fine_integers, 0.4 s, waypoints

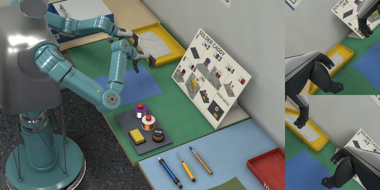R 561 -189 85, 13 0 -99, 99 -4 13, 58, tips 15 10 124, 21 83 125, 4 83 125. L 569 -4 94, 16 -1 -99, -99 4 -16, 58, tips 15 -10 124, 21 -83 125, 4 -84 125. Base. Camera -249 -1717 1475, 34 66 -67, 88 -47 0
56093,-18857,8549,21988,21101,1409,5782,1521,1050,12414,2118,8329,12537,376,8334,12518,56877,-404,9387,-20958,21811,-1817,5812,1523,-1023,12442,2083,-8310,12517,413,-8360,12504,0,0,0

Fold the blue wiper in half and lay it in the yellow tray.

45492,-27767,5339,21919,20575,1790,5802,1525,1026,12412,2113,8375,12536,380,8355,12522,46624,-8991,5326,-20745,21867,-1870,5851,1538,-993,12441,2074,-8306,12514,411,-8378,12528,-1,-4,1
